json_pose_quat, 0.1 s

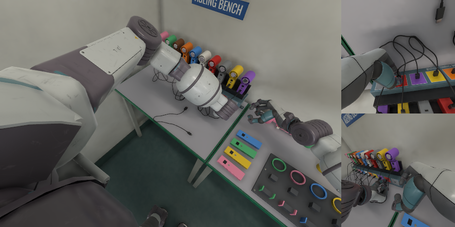R 673 -60 137, -7 70 -71, 99 11 1, 21, tips 24 29 133, 25 86 135, 9 54 93. L 755 97 50, 95 22 -21, 17 17 97, 0, tips 21 -46 153, 24 -69 155, 9 -55 79. Base. Camera 107 39 743, 48 31 -82, 54 -84 0
{"right": {"position": [0.673, -0.060, 0.137], "rotation": [0.283, -0.614, -0.691, -0.258], "gripper": 0.021, "thumb": [0.024, 0.029, 0.133], "index": [0.025, 0.086, 0.135], "middle": [0.009, 0.054, 0.093]}, "left": {"position": [0.755, 0.097, 0.050], "rotation": [0.421, 0.444, 0.638, 0.467], "gripper": 0.000, "thumb": [0.021, -0.046, 0.153], "index": [0.024, -0.069, 0.155], "middle": [0.009, -0.055, 0.079]}, "base": [0.000, 0.000, 0.000]}

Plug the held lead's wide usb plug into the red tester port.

{"right": {"position": [0.674, -0.060, 0.137]}, "left": {"position": [0.760, 0.097, 0.051], "thumb": [0.024, -0.062, 0.147], "index": [0.027, -0.053, 0.149]}}
